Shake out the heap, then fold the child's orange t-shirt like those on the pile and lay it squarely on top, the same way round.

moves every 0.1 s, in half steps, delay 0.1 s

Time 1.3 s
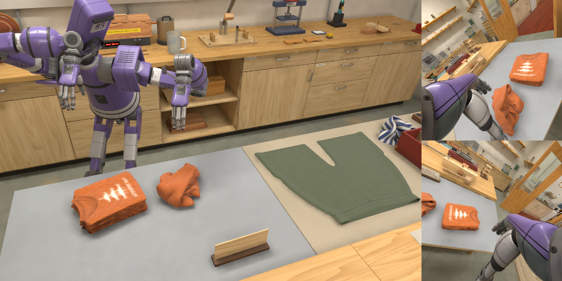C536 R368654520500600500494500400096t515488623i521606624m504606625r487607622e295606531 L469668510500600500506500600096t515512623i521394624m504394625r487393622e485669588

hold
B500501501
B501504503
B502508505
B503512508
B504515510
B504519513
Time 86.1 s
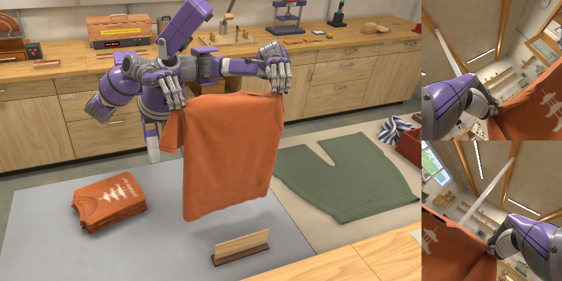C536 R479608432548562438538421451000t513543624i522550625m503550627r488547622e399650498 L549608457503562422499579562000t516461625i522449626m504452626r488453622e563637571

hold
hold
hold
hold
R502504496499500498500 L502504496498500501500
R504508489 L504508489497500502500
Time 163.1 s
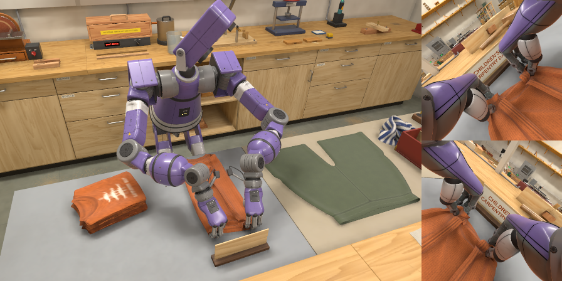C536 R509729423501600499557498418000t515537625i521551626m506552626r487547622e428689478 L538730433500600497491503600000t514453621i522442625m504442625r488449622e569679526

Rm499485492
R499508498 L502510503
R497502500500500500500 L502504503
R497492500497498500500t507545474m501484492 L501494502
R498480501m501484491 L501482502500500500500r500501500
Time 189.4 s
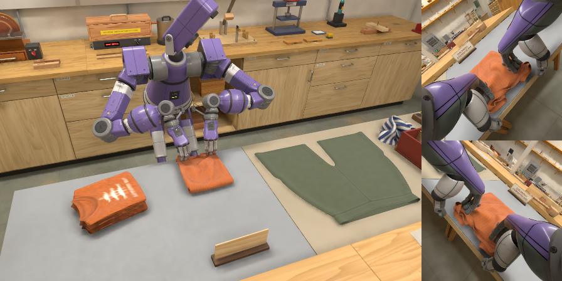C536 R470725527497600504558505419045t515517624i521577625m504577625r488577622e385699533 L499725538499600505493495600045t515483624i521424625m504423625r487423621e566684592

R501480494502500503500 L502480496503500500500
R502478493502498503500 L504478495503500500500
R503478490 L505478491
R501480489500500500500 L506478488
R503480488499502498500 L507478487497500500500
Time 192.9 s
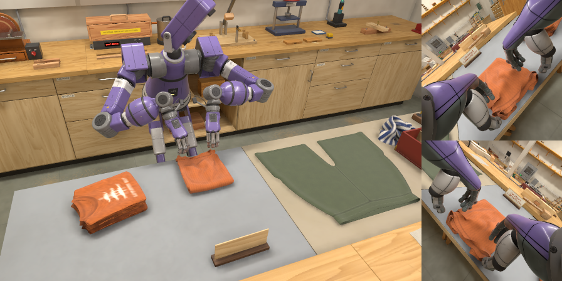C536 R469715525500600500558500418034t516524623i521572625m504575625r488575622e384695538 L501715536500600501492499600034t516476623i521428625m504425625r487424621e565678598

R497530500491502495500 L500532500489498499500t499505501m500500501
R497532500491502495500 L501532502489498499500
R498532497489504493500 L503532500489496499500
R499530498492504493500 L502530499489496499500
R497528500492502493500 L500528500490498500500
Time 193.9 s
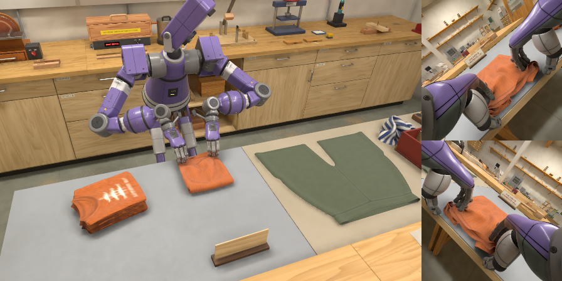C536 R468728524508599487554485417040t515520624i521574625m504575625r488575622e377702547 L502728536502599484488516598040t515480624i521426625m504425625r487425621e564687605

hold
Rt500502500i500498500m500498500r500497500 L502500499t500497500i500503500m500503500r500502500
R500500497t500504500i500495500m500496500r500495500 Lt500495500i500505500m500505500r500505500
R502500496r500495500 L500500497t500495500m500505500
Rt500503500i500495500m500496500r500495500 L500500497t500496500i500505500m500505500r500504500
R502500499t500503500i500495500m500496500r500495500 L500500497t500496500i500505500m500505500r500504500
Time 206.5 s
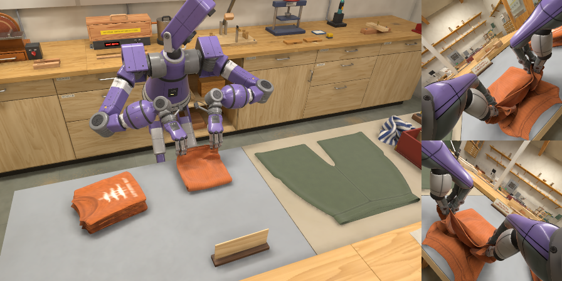C536 R471713515512598482553479418000t515539625i522553626m504551626r488547622e381696540 L505713527502598479489521597000t516462625i522449626m503453625r487453622e565680600

R504494495 L502494496
R504488489 L504488489
R506484485 L506484485
R508480481 L508480481497498500500
R508476478497500500500 L508476478
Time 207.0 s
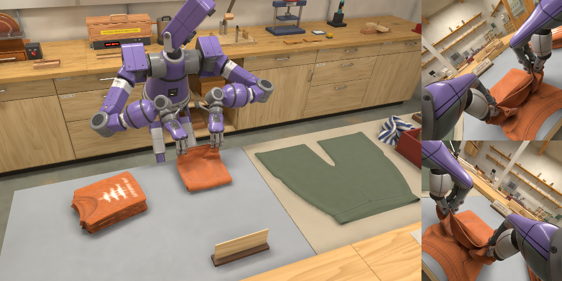C536 R472709512512598482553479418000t515539625i522553626m504551626r488547622e383695538 L506709524502598479488521597000t516462625i522449626m503453625r487453622e565678599

R509470473 L510472474e502480486
R510470470 L512470470497500500500
R512468466499498498500t506546473 L513468467
R513466465496498498500e512476483 L513466465497500500500
R515466463 L515466463
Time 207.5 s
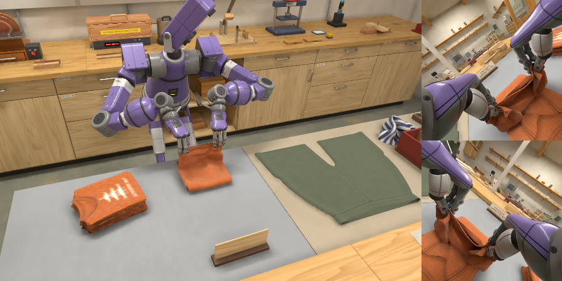C536 R475702504512597481553477419000t515539625i522553626m504551626r488547622e386691534 L508702517503597477488523597000t516462625i522448626m503453625r487453622e565675596

R513466462 L515466461497500500500
R515468463499500498500 L515468461
R516468462 L513468462497500500500
R515470463 L513470465
R513472465499500498500 L514474466
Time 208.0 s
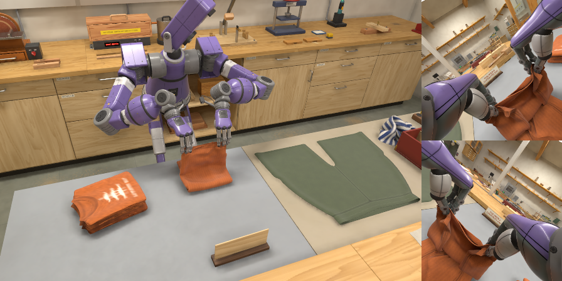C536 R479693494513597479553476419000t515539625i522553626m504551626r488547622e391686530 L512693506503597475488525596000t516462625i522448626m503453625r487453622e564671591

R513476467 L513476467
R510478470 L510478470497500500500e493482485
R509482475 L510480474
R508484478499500498500 L510484480
R506492485 L506490485
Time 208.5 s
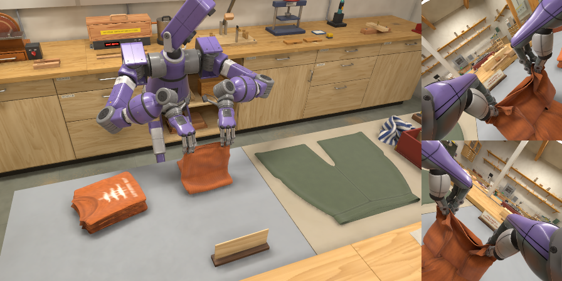C536 R482687486514597479553475419000t515539625i522553626m504551626r488547622e395682527 L515688498503597475488526596000t516462625i522448626m503453625r487453622e562667587

R503494490 L503494490
hold
hold
L500500500
R500500500
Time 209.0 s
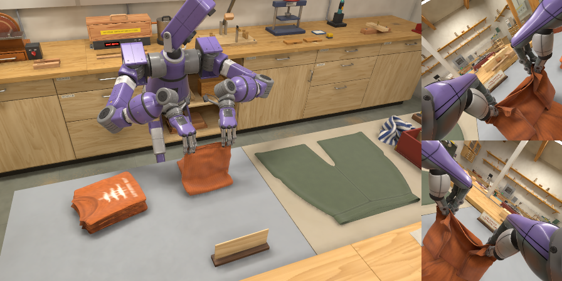C536 R482686484514597479553474419000t515539625i522553626m504551626r488547622e396681527 L516686497503597474488526596000t516462625i522448626m503453625r487453622e562666586

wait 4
R502498496 L502498496
R504498489 L504496489
R508496481 L508494481
R509494475 L510494474
R511492469 L511492469
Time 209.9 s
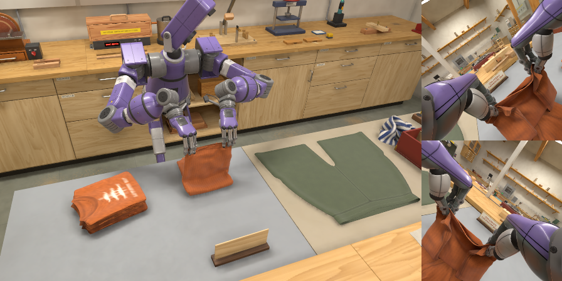C536 R483686482514597479553475419000t515539625i522553626m504551626r488547622e398680526 L517686495503597474488526596000t516462625i522448626m503453625r487453622e561666585

R512492463497502500500 L512492463
R513492462 L513490462
R513492465 L513490465
R511490469500500500500 L513492467499500498500
R511492471 L511494471
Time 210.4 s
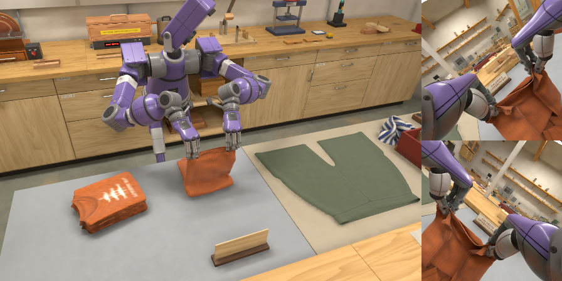C536 R487683472514597478552474419000t515539625i522553626m504551626r488547622e404677524 L520683484503597475488526596000t516462625i522448626m503453625r487453622e557664579

R507496479 L508494478
R505496486 L505494486
R502498493
L502500499
hold
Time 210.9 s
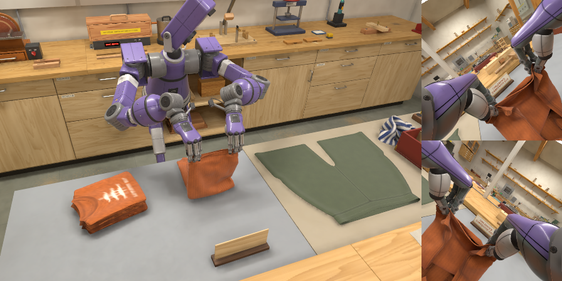C536 R488682468514597478552474419000t515539625i522553626m504551626r488547622e406675524 L522682480503597474488526596000t516462625i522448626m503453625r487453622e555663578

hold
R500500500
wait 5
R500500503 L500500503
R498500504e493496498 L498500504
R496500508 L496500508e505494504
R494500512 L494500512
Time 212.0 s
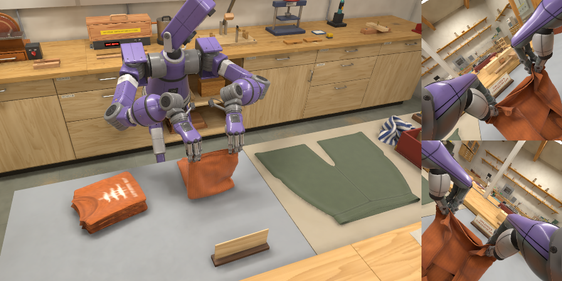C536 R488683469514597478552474419000t515539625i522553626m504551626r488547622e405675524 L522683481504597474488526596000t516462625i522448626m503453625r487453622e556663578

R493500518 L493500518
R493502521 L493504521
R493504523 L493504523
R490506526 L490504526
R489506529 L489506529
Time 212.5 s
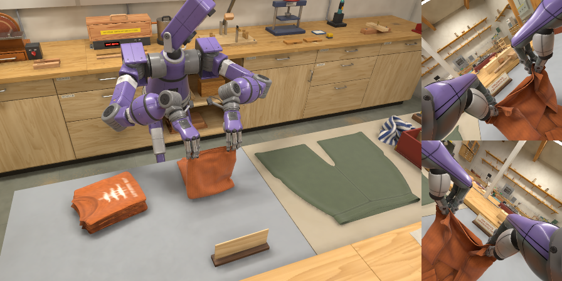C536 R486683475514596478552474419000t515539625i522553626m504551626r488547622e402677525 L519683487504597474488526596000t516462625i522448626m503453625r487453622e558664581

R489508531 L489506531501500502500
R487508533 L487510533
R486510534 L486512534
R487516535 L485514537
R485520537 L487518538
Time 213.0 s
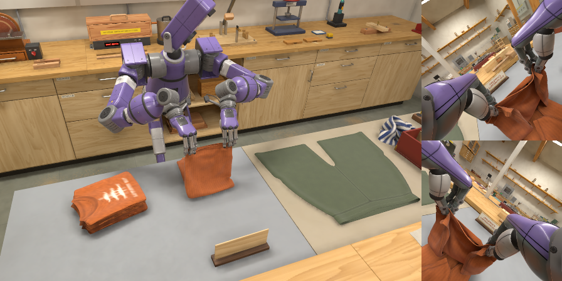C536 R483685483514596478552474419000t515539625i522553626m504551626r488547622e398680526 L516686495503597474488526596000t516462625i522448626m503453625r487453622e561666584

R487522538 L487522538
R487524538500498500500 L485524537e509510518
R485528537 L485528537499500498500e510510520
R485530537499500498500 L487530538e507514519
R485530537 L485532537e509516521
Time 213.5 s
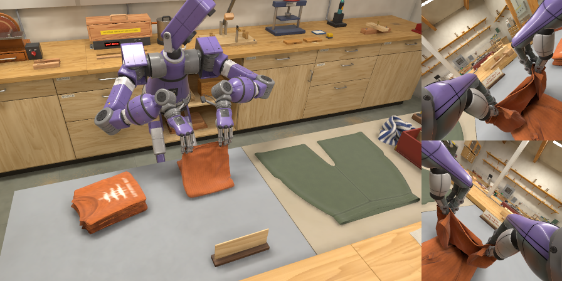C536 R479692493514596477553473419000t515539625i522553626m504551626r488547622e392685529 L513692505504596473488527596000t516462625i522448626m503453625r487453622e563669590

R487530535 L487530535
R488534534 L487534535
R488538534e478516514 L488536534500500500500
R487536533 L489536531
R488536530 L488536530
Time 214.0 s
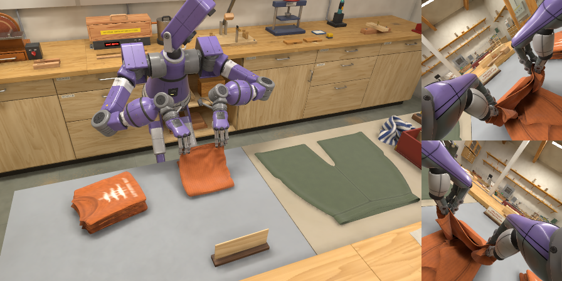C536 R476701502515596477552473419000t515539625i522553626m504551626r488547622e386690534 L510701514504596473488527596000t516462625i522448626m503453625r487453622e565674595

R489538529 L488538527498500501500
R491538527499500498500 L491540527
R491536525 L491536525
R492538522 L490536523
R492536522 L492536522499500498500e501514514
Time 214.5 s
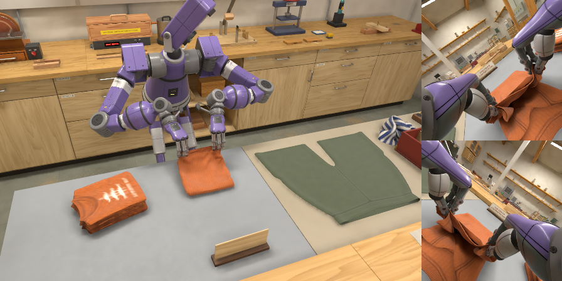C536 R473711509516596476552472419000t515539625i522553626m504551626r488547622e381695539 L507711522503596472488528595000t516462625i522448626m503453625r487453622e565680600

R492534519 L493534521
R493534518497500500500 L493534518
R495532516 L495532516500500500500
R494528515 L495528514
R494526512 L495526514497500500500
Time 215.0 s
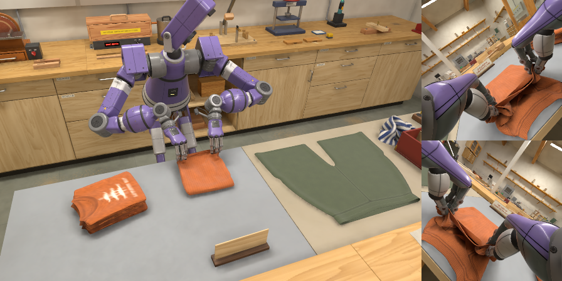C536 R471720515516596475552471420000t515539625i522553626m504551626r488547622e377700545 L505720527504596472488529595000t516462625i522448626m503453625r487453622e565685604

R496522511499500498500e489502509 L496522511
R496520508e491502507 L496518508
R496516505 L496516505
R498512504 L498514504
R500508503 L500508503
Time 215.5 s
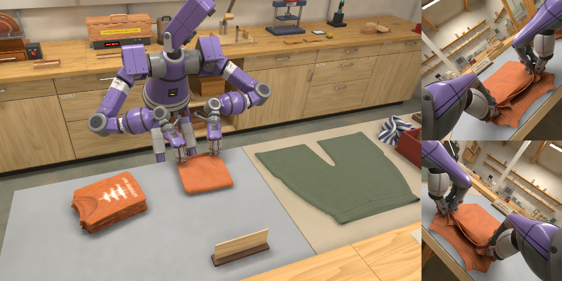C536 R470725517516595474552470420000t515539625i522553626m504551626r488547622e375701547 L504725529504595471488530595000t516462625i522448626m503453625r487453622e564687606

R500506503 L500506503497500500500
hold
L500502500500500500500
hold
hold
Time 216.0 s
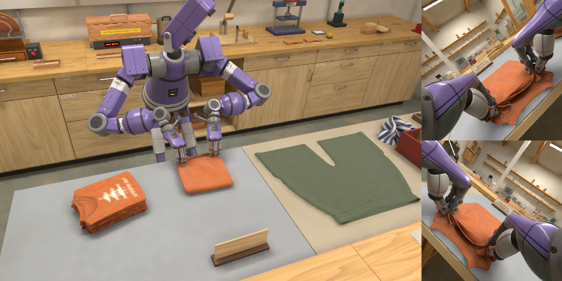C536 R470726517516595475552470420000t515539625i522553626m504551626r488547622e375702548 L504726529504595470488531595000t516462625i522448626m503453625r487453622e564688607

R500500500499500498500
hold
hold
hold
R500500500502500503500t505539478i497475487m501490493r499504500 L500500500503500500500t504461479i497524488m502508495r500497501
R500500500506500505500t502515493i499495497m500504498r499512501 L498498501507500502500t501484492i499504497m501493499r500491500
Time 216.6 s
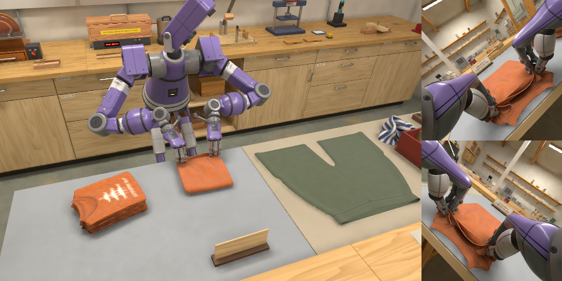C536 R470726517516595475552470420000t515539625i522553626m505551626r487547622e375702548 L504726529504595470488530595000t516462625i522448626m505452625r487452622e564688607

R500498500506500505500t500487500i499516500m499520501r499523502 L498498501508500501500t499511499i499484500m499481501r499473502
R500498500506500505500t499478500i499521499m499517500r499523501 L498500501508500501500t498520499i499479500m499478500r500479500
R500498500506498505500t500474500i499522498m499518500r501514499 L498498501508500501500t498525501i499477499m498480500r501488499
R500498503508498504500t500486500i500511499r501508498 L500498503508500501500t499514501i500488499m499488500r501493498
R499498506508500504500t500496500i500503500m500505500r501504499 L498498504508500501500t500504500i500496499m499495500e503486490
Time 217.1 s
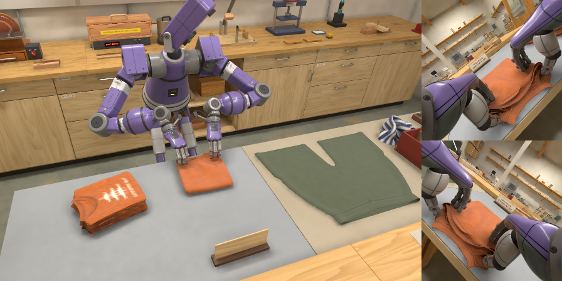C536 R470726517512597481553477419044t515517624i521577625m504574625r487573622e377701546 L504725530503597478488522597043t515483624i521424625m504426625r488429622e564687605

R499498506509500505500t500501500i500499500 L498500507511500501500i500501500
R499498508508500507500 L496498508511500501500
R496500511508500507500t500501500i500499500 L495498509511500501500
R497498512511500507500 L494498512512500503500
R497498512511500507500 L494498512514500502500
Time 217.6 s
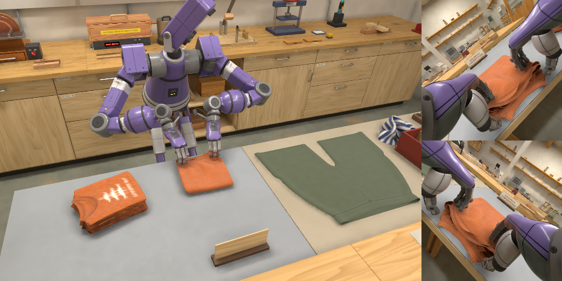C536 R469725520507599489554487417043t515518624i521575625m504576625r487576622e379700544 L503725533501599488488512599042t515482624i521425625m504425625r488424621e564684602

R497498510511500507500 L495498509513502500500
R498498507509500505500 L495498506511500501500
R500496503509500505500 L498496504510500503500
R502492499506500505500 L500492500508502501500
R503486498505498504500 L502486496
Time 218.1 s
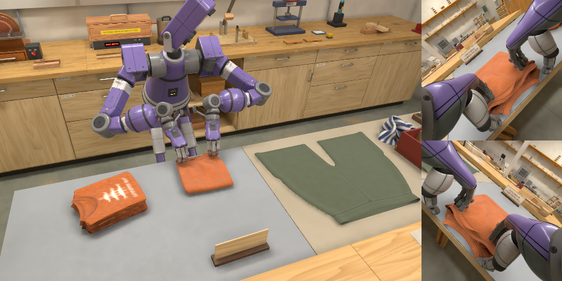C536 R469724522502600498555497416042t515518625i521575625m504576625r487576622e382699542 L502724535500600498489502599042t515482624i521425625m504425625r488424621e564683600

R502482496504498502500 L501482494506502501500
R502480496504498502500 L501480494
R504480495502498503500 L501480494503502500500
R504480495 L502480493503500500500
R504480492 L503480490
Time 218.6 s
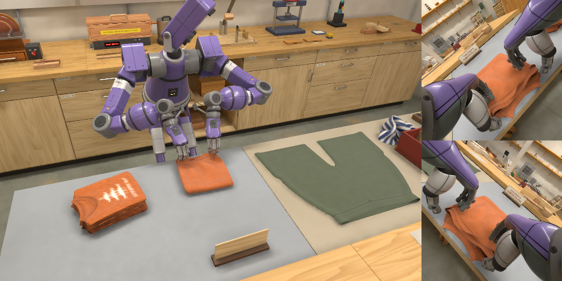C536 R469719521499600500556501417042t515518625i521575625m504576625r487576622e385697539 L502719533500600502490498599042t515482624i521425625m504425625r488424621e564680597

R504478489 L504480489
R503478488 L506480488
R505478486 L506478485
R506480485 L507478482
R504488492 L504488489
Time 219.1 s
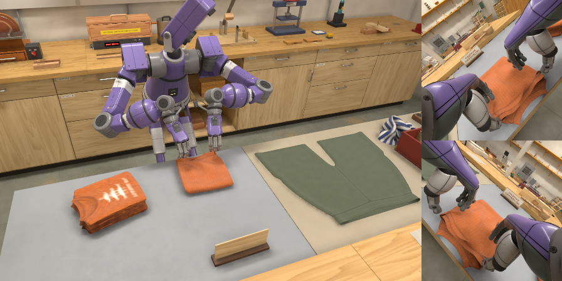C536 R471714518499600500556501417042t515518625i521575625m504576625r487576622e387694536 L503713530500600502489498599042t515482624i521425625m504425625r488424621e563677595

Re499492493
hold
hold
L500498500
hold
R500500500
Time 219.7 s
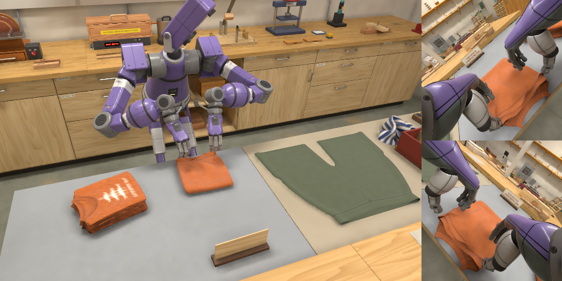C536 R471713517499600500556501417042t515518625i521575625m504576625r487576622e387693535 L503713529500600502490498599042t515482624i521425625m504425625r488424621e563677594

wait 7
R498508504 L498508501e501496502
R495518506 L498518504
R492526509 L499524506497500500500
R492528509499502498500 L498530507
R493530508 L499532506497500500500
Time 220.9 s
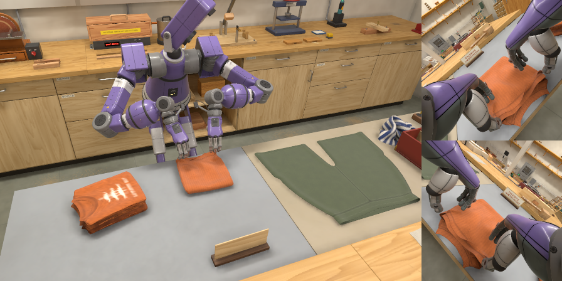C536 R470716519499600500556501417042t515518625i521575625m504576625r487576622e385695537 L503716530500600501490499599042t515482624i521425625m504425625r488424621e564678595

R496532505499500498500 L500532503497500500500
R498534501 L498534501497500500500
R500534500499500498500 L500534500
R500530500 L500530500
R500524500 L500524500
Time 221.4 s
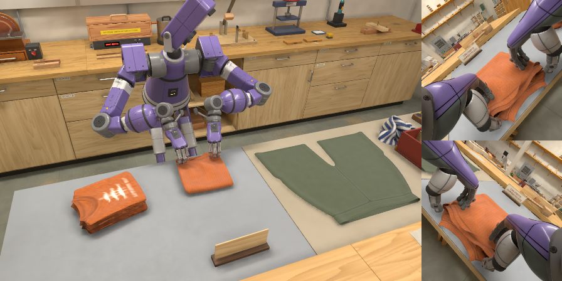C536 R469725520501600499556499417042t515518625i521575625m504576625r487576622e382698541 L503725531500600499490501599042t515482624i521425625m504425625r488424621e563683598

R500514500 L500514500
hold
hold
L501502502500500500500i501499500
Lm501499501
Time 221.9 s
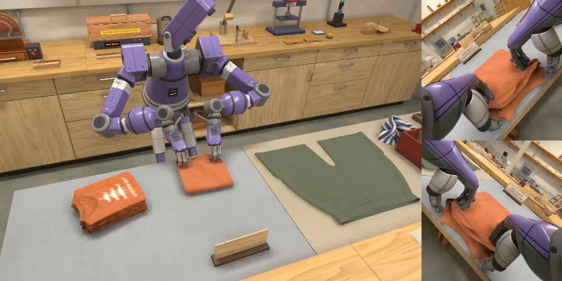C536 R469728520501600499556498417042t515518625i521575625m504575625r487576622e381699542 L503728531500600498490502599042t515482624i521425625m504425625r488424621e563684599

Ri501500500
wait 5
Li499500501
hold
Ri499500501
Lm499499501
hold
Lm499499500
Li500499499
Ri500500499
L500504500i501499499m500499500
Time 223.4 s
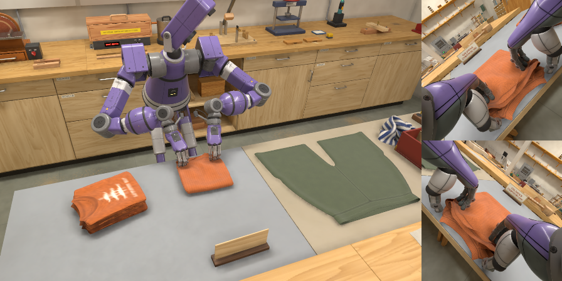C536 R469728520501600499556498417042t515518625i521575626m504575625r487576622e381699542 L503728531500600498490502599042t515482624i521425625m503425625r488424621e563684599

R500504500i501501499
Rm499500500 L500504500
R500506500 L500506500m501499501
Li500500501
L500506500
R498506501 Lm500498501
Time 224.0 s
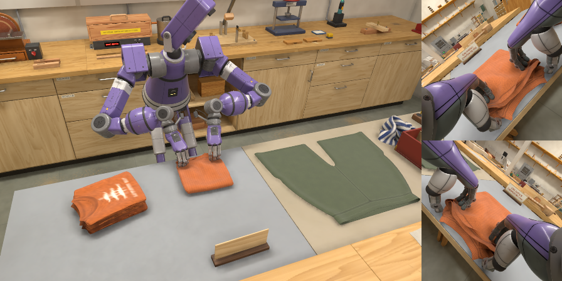C536 R469728520501600498556498417042t515518625i521575625m503575625r487576622e381700542 L503728531500600498489502599042t515482624i521425625m504425625r488424621e563684599

Ri500500501m501501500
hold
R500506500
hold
Rm500500501
Li500499500
hold
Rt500502500i500498500m500499501r500498500 Lt500499500i500501500m500500501r500501500
R502506499t500505500i500494500m500495500r500495500 L500506497t500496500i500505500m500505500r500504500
R502506496t500505500m500495500r500495500 L501506494
R502506496t500505500i500494500m500495500r500495500 L501506494t500496500i500505500m500505500r500504500
R503506498t500505500i500494500m500495500r500495500 L500506497t500496500i500505500m500505500r500504500
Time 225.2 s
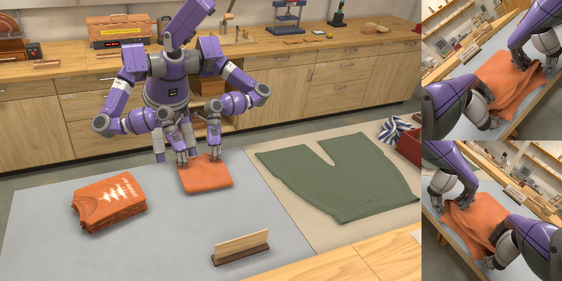C536 R469728519501600498555498417033t515522625i521571626m504571625r487571622e382700542 L503728530500600498490502599034t515479624i521429625m504430625r488428621e563685599

R503506498t500505500i500494500m500495500r500495500 L502506496i500505500m500504500r500504501
R504506495t500505500i500493500m500495500r500495500 L501506494t500497500i500505500m500504500r500504500
R504506495t500505500i500493500m500495501r500495500 L501506494t500497500i500505500m500504500r500504500
R504506495t500505499i500493499m500496500r500495500 L501506494t500496500i500505500m500504500r500505500
R502506496t499505500i500492499m500495500r500495500 L501506494t500496500i500505500m500504500r500504500
